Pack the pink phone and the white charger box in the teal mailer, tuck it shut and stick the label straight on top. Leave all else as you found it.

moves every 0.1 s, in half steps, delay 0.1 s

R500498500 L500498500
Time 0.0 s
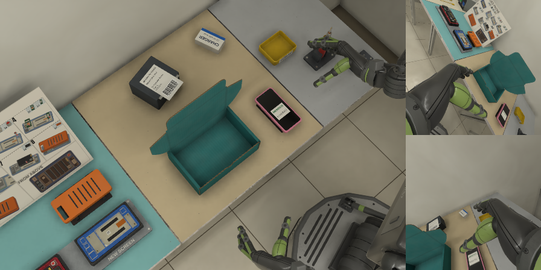C568 R571772407416554500495492600096t515488623i521606624m504606625r487607622l472604602e661777432 L531780300501537593592463514096t515512623i521394624m504394625r487393622l472396602e555807204

R500494500 L500494500
R501484501e500484500 L501482501e500484500
R501468501e503468500 L501468501e500470500
R501454501e500458500 L501454501e499456499
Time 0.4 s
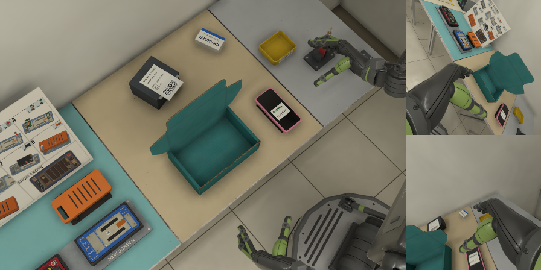C568 R571769407416554500495491600096t515488623i521606624m504606625r487607622l472604602e660776432 L531778300501537593592463514096t515512623i521394624m504394625r487393622l472396602e555805204

R500446500e496454498 L500446500e499444496
R500450500e497454500 L500450500e500446497
R501460501e500460500 L501460501e500460500
R501464501e501462501 L501462501e501464501
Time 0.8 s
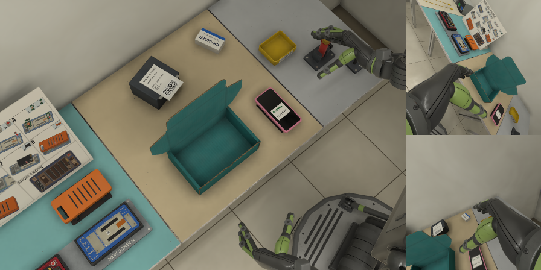C568 R571759407416554500495491600096t515488623i521606624m504606625r487607622l472604602e660766432 L531768300501537593592463514096t515512623i521394624m504394625r487393622l472396602e555794204

R501456501e500458500 L501456501e500458500
R500456500e500456500 L500454500e500458500
R500456500e500456500 L500456500e500458500
R501458499e500458500 L500458500e500460500
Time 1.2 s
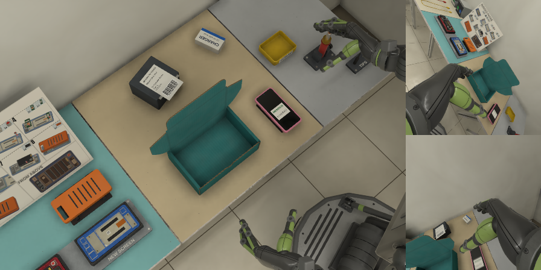C568 R571750407416554500495492600096t515488623i521606624m504606625r487607622l472604602e660758432 L531758300501537593592463514096t515512623i521394624m504394625r487393622l472396602e555785204

R503466500e503464500 L501466501e501472504
R501480501e504476502 L503480500e502488506
R501494501
hold
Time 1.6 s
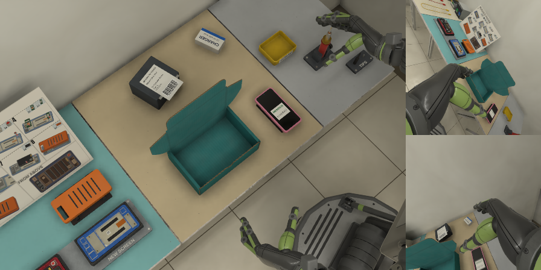C568 R571744407416554500495492600096t515488623i521606624m504606625r487607622l472604602e660750432 L531753300501537593592463514096t515512623i521394624m504394625r487393622l472396602e555779204

hold
hold
hold
B501503498
B505510494
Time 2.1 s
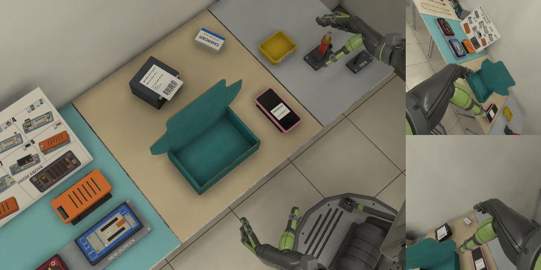C568 R571745407416554500495492600096t515488623i521606624m504606625r487607622l472604602e661750432 L531753300501537593592463514096t515512623i521394624m504394625r487393622l472396602e555780204

B509520488
B514531482
B518540477
B522547473
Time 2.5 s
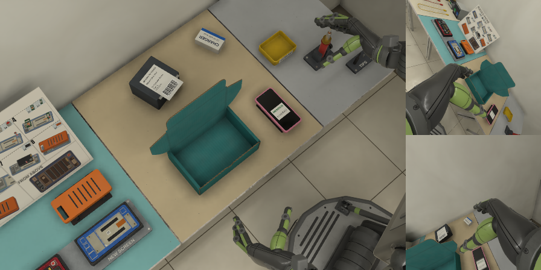C568 R568745405416554503498492600096t515488623i521606624m504606625r487607622l472604602e657750427 L525752300503537593592463511096t515512623i521394624m504394625r487393622l472396602e545780203

B525553469
B528558466
B529560465
B529561464
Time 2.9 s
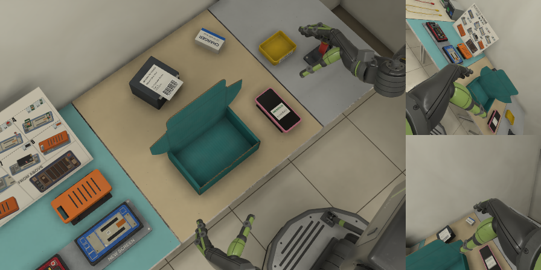C568 R556744399417554511507491599096t515488623i521606624m504606625r487607622l472604602e648750413 L503753297512537592593463503096t515512623i521394624m504394625r487393622l472396602e516779200

B528559465
B527556466
B525553469
B522546473
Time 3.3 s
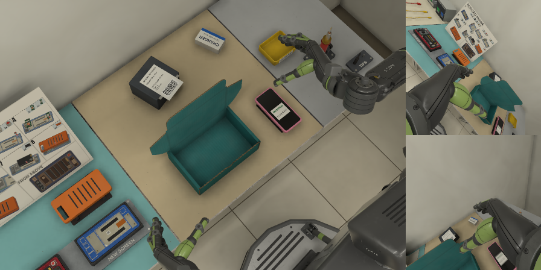C568 R541744393418554519518491598096t515488623i521606624m504606625r487607622l472604602e635750398 L479753298522537591592463493096t515512623i521394624m504394625r487393622l472396602e481779200

B518539477
B514530482
B509520488
B504509495
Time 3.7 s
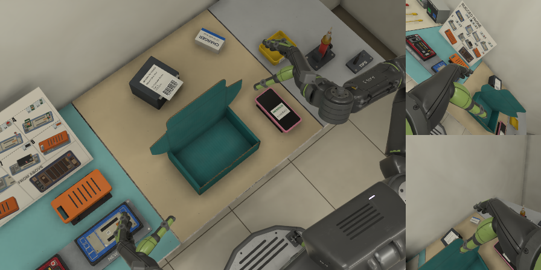C568 R531745391420555525524491597096t515488623i521606624m504606625r487607622l472604602e626750389 L462753300528537589592462486096t515512623i521394624m504394625r487393622l472396602e458779202

hold
hold
hold
L496500500
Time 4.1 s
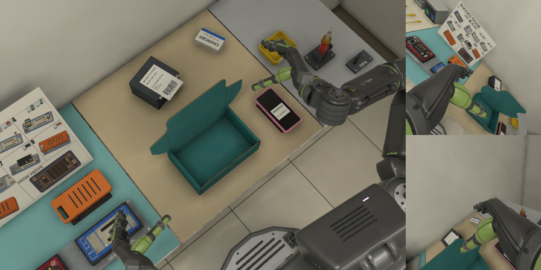C568 R531745390420554526525492596096t515488623i521606624m504606625r487607622l472604602e625750387 L461753300529537588592463486096t515512623i521394624m504394625r487393622l472396602e455779202

hold
hold
hold
hold
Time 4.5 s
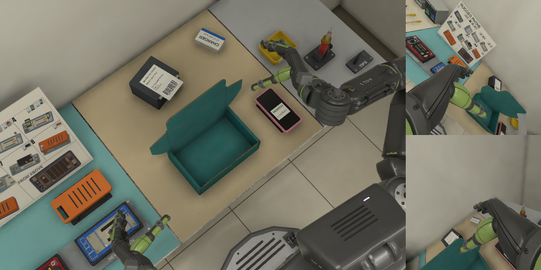C568 R531745390420554526525491596096t515488623i521606624m504606625r487607622l472604602e624750388 L460753300529537588592463486096t515512623i521394624m504394625r487393622l472396602e455779202

hold
Rr500497501
Ri501500500m501500500r500476499l501488505
Ri502500500m502500500r501442481l505457504
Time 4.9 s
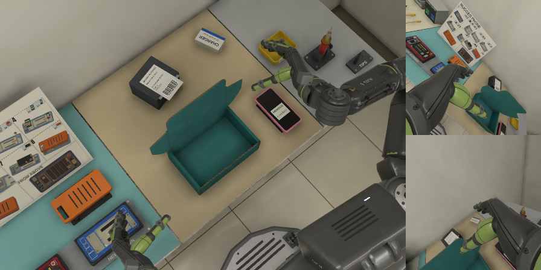C568 R531745390420554526525492596096t515488623i521606624m504606625r487606622l472604602e624750388 L461753300529537588592463486096t515512623i521394624m504394625r487393622l472396602e455779202

Ri502500500r502440455l507437480
Rr503463450l505450456
Rl503479458
hold
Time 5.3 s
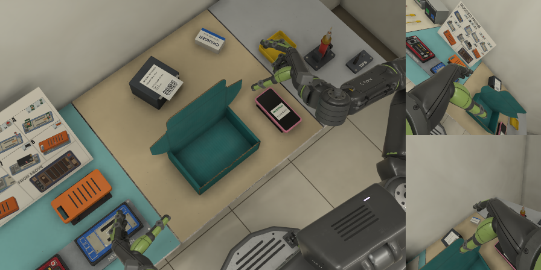C568 R531745390420554526525492596096t515488623i523605624m506606625r489540581l478540585e624750388 L461753300529537588592463486096t515512623i521394624m504394625r487393622l472396602e455779202

Rl500502493
R503504499498502499500t500501500i500496501r500500496l500501496 L502494504500502504500
R508520502496506495500t500509502i500493502m500495500 L507482516498512515500
R514536504494510494500t500501500i500497501m500499500 L511468525496520523500
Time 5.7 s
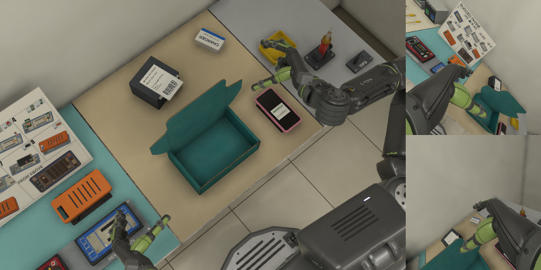C568 R531745390420555526526492596096t515488623i523604625m506606625r490540569l479539561e624750388 L461753301529537588592464485096t515512623i521394624m504394625r487393622l472396602e455779202

R516544505492512493500t500501501i501501500m500497500 L513462529495522527500
R516546505493512491500 L515464530496524530500
R516546505492512490500 L514466532496524530500
R516548505492514490500 L514468532496524530500
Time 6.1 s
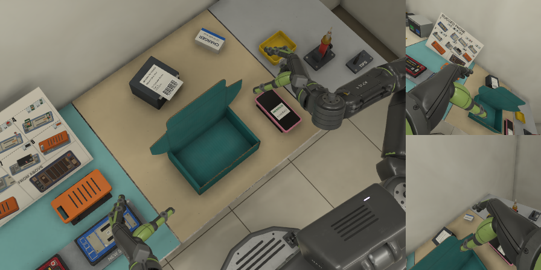C568 R534754391426560530533495594096t515491624i524603625m506603625r490540566l479539560e623752388 L463746306534546582594481471096t515512623i521394624m504394625r487393622l472396602e455760196

R518548506492514490500 L516476528496524530500
R518550506492514490500e497510501 L514484527496526530500
R516548508492514490500e497510501 L511494525497524528500
R515548506492514490500e493512500 L510502522497524528500
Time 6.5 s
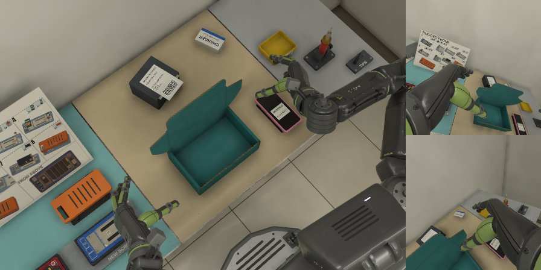C568 R538765393433567533542498591096t515491624i524603625m506602625r490540566l479539560e622755388 L466742312537556574589501455096t515512623i521394624m504394625r487393622l472396602e461737192

R516550505492514490500e492514502 L511508521496524530500
R516548505492514490500e496510502 L511512521496524530500
R518550506492514490500e499502502 L512518519496524530500
R518548506492514490500e499494502 L511522516497524528500
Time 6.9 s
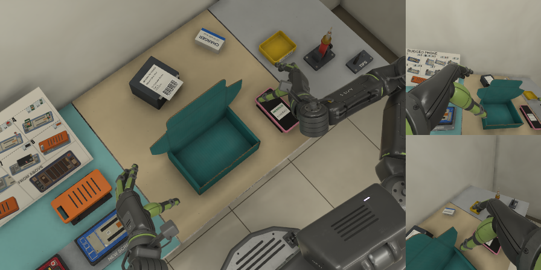C568 R541776394442573535551500586096t515491624i524603625m506602625r490540566l479539560e621758389 L467744316535567566578518440096t515512623i521394624m504394625r487393622l472396602e462730195

R518546506492514490500e499494502 L511526513495522527500
R516548505492514490500e497494501 L511530513494522529500e496490507
R516550505492514490500e495496501 L511534513496524530500e493494516
R516548505492514490500e495500501 L511536513497524528500e491494518
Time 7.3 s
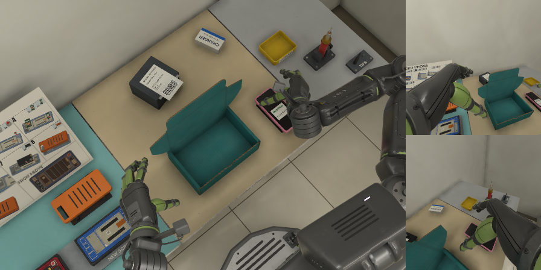C568 R545787395451579536560501580096t515491624i524603625m506602625r490540566l479539560e621757389 L469750319530576557561531427096t515512623i521394624m504394625r487393622l472396602e461727198

R516546508492514490500e495504501 L511536513496524530500e491490518
R516550507492514490500e495508501 L512540512496524530500e492490521
R518548506492514490500e492508502 L512538512497524528500
R516548505492514490500e490510501 L510540511497522528500
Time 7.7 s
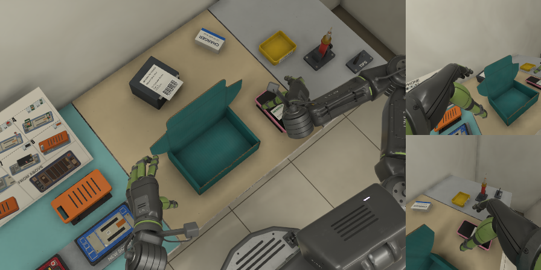C568 R548798397460584536568501573096t515491624i524603625m506602625r490540566l479539560e619758389 L471759322522584550538540417096t515512623i521394624m504394625r487393622l472396602e459725202

R516546505492512490500e495516501 L510540511496522530500
R516542505492512493500e496518500 L512540512496524530500
R516542505492512493500e491516499 L512538512495524527500
R511538504494510494500e493510500 L511534509497520524500
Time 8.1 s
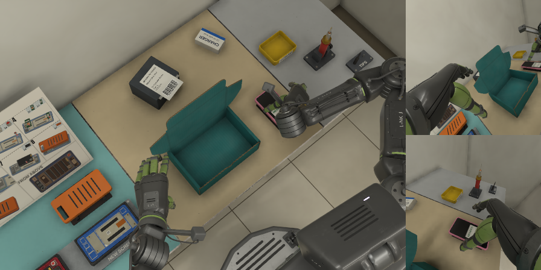C568 R552808398469589534575501566096t515491624i524603625m506602625r490540566l479539560e618761389 L473768325511589544514543411096t515512623i521394624m504394625r487393622l472396602e457722208

R508520502498506496500e497508501 L507518504498512515500
hold
L501498498
R501498498
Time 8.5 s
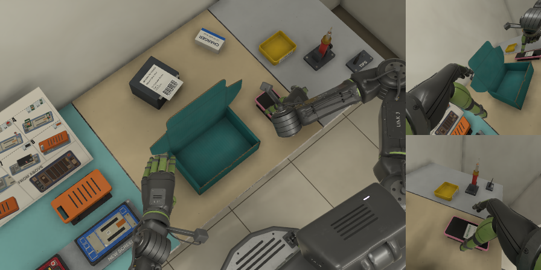C568 R554813399473590533578500562096t515491624i524603625m506602625r490540566l479539560e617762389 L473773326505591542500542409096t515512623i521394624m504394625r487393622l472396602e457720212

hold
hold
hold
L501496498
R503496499 L502494497
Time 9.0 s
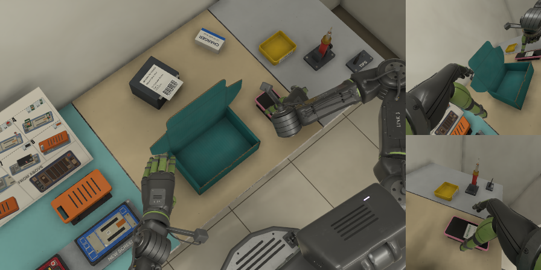C568 R553813399473590533578500562096t515491624i524603625m506602625r490540566l479539560e617762389 L473773326505591542500542409096t515512623i521394624m504394625r487393622l472396602e457720212

hold
L503498499
R501498498
Rt500502500i500499500m500498500
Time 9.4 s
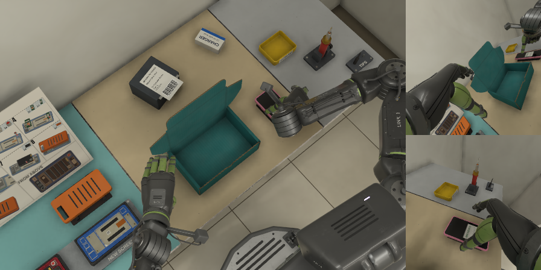C568 R554813399473590533578500563096t515491624i524603625m506602625r490540566l479539560e617762389 L474772326505591542500542409096t515512623i521394624m504394625r487393622l472396602e457720212

R501512498t500506500i500496500m500495500
R504528498i500496500
R505542499t500505500i500496500m500495500
R503548502t500505500i500495500m501495500
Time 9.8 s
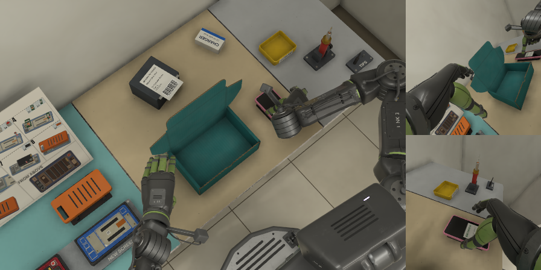C568 R554816399474591533578500562087t515497624i524599626m506598625r490540566l479539560e617764389 L474772326505591542500542409096t515512623i521394624m504394625r487393622l472396602e457720212

R501548503t500506500m501495500
R499544502t500506500i500496500m500495500e491512499
R499528502t500506500i500496500m500495500e491506499
R500510500t499501500i500496500m500495500
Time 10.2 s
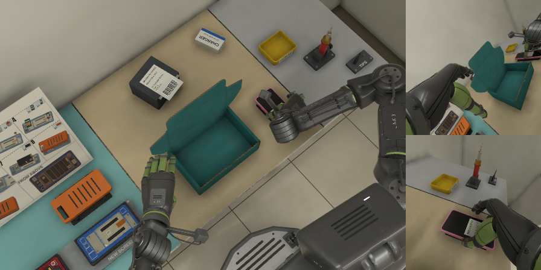C568 R554826399473590533578500562076t516502624i524593626m507592625r490540566l479539560e616768389 L474772326505591542500542409096t515512623i521394624m504394625r487393622l472396602e457720212

Ri500496500m500495500
Ri500496500m499500500
Ri500496500m500501500
Ri500496500
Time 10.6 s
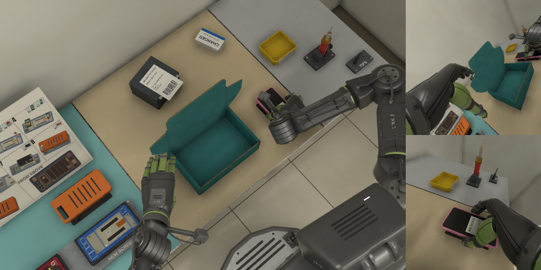C568 R554828399473590533578500562071t515503624i524589626m506589625r490540566l479539560e616768389 L474772326505591542500542409096t515512623i521394624m504394625r487393622l472396602e457720212

Rt500507501i500499500m500497500l500500499
Rt501514500i499496500m500493499r500500497l500500497
Rt501521499i499492500m500490499
Ri499490500r500500497l501500497
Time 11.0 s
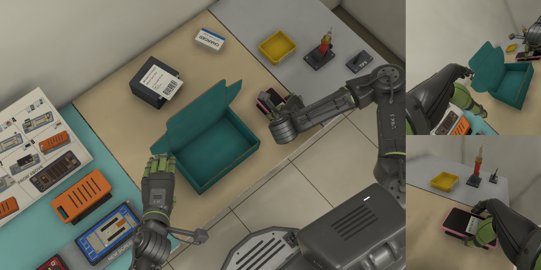C568 R554828399473590533578500562068t515505625i524588625m506588625r490540565l479539558e616768389 L474772326505591542500542409096t515512623i521394624m504394625r487393622l472396602e457720212

Rt501519499i499489500m500489499r500500497l501501498
Rr500500497l501501498
Rr500500497l500500498
R501480498500498500500m500490499r500500497l500500498
R500452496500496500500
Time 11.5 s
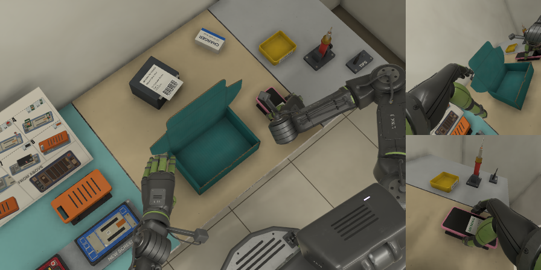C568 R554828399473590533578500562067t515506625i523588625m506587625r490540561l479540555e616768389 L474772326505591542500542409096t515512623i521394624m504394625r487393622l472396602e457720212

R497438486500486500500t500520499i500490500r500501498l500501498
R492438474500472500500
R492450470501466498500
R491458469501462498500r499501498l500501498
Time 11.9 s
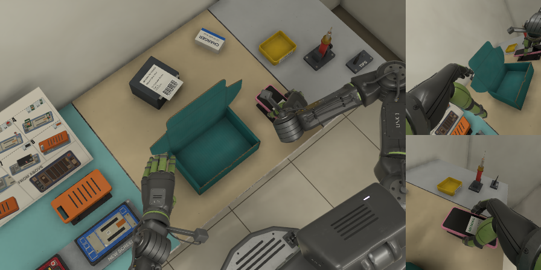C568 R553818397470591530571500571067t515506625i524587626m506588625r490540558l479541552e619764389 L474772326505591542500542409096t515512623i521394624m504394625r487393622l472396602e457720212

R484468467498462499500
R479474469498462499500e513482498
R472480469500462500500t502519499r500502499e507484500
R466484471500462500500e500486500
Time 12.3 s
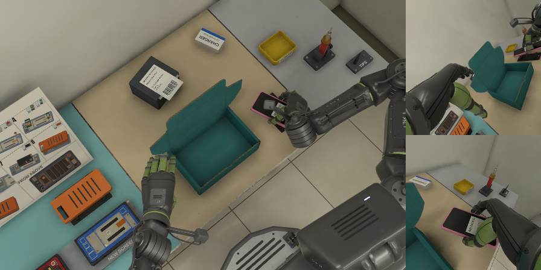C568 R549811390464591520549500587067t514506625i524587626m506588625r490541556l478542551e622760388 L474772326505591542500542409096t515512623i521394624m504394625r487393622l472396602e457720212

R461488472500462500500e495490501
R455490473500462500500e489492503
R451492473500462500500
R450496475500462500500
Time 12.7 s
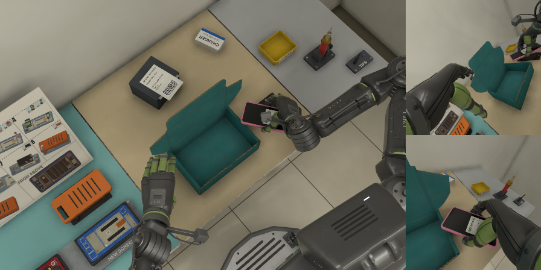C568 R541809383460591510522499598067t515506625i524587626m506588625r490543556l478542551e621758389 L474772326505591542500542409096t515512623i521394624m504394625r487393622l472396602e457720212

R448498474500462500500
R445500474500462500500
R444500473500462500500e472494504
R444500473500462500500
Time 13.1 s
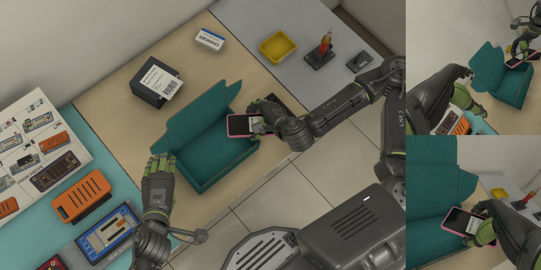C568 R529809377460592498494499600067t515506625i524587626m506588625r490543556l478542551e617758389 L474772326505591542500542409096t515512623i521394624m504394625r487393622l472396602e457720212

R441500474500462500500
R443502475500464500500
R443500475500464500500
R443500475500462500500
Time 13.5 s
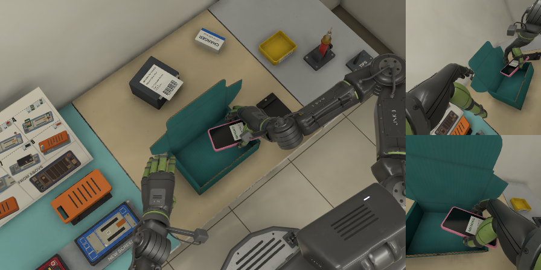C568 R516810372463592487466500594067t515506625i524587626m506588625r490543556l478542551e610758390 L473773326505591542500542409096t515512623i521394624m504394625r487393622l472396602e457720212

R444500476500462500500e464492497
R445500474500464500500
R462498482500476500500
R484496493500490500500
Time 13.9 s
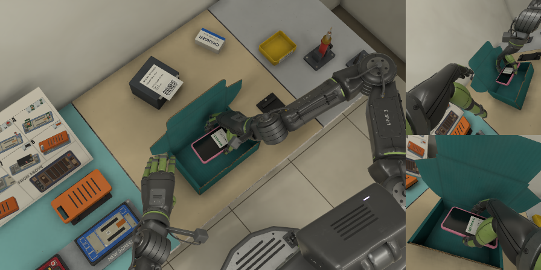C568 R504811366469592477442500581067t515506625i524587626m506588625r490543556l478542551e603757390 L473772326505591542500542409096t515512623i521394624m504394625r487393622l472396602e457720212

hold
R504496500501500503500
hold
hold
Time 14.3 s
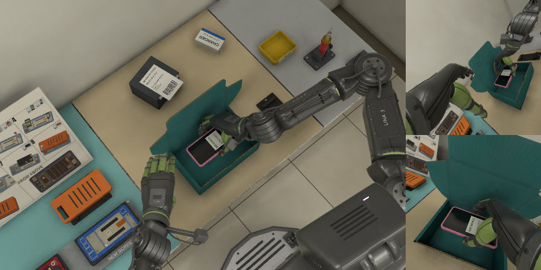C568 R502810365469592476438500578067t515506625i524587626m506588625r490543556l478542551e601757390 L473772326505591542500542409096t515512623i521394624m504394625r487393622l472396602e457720212

R501518503
R500542504
R499558502
R500562500e492532498
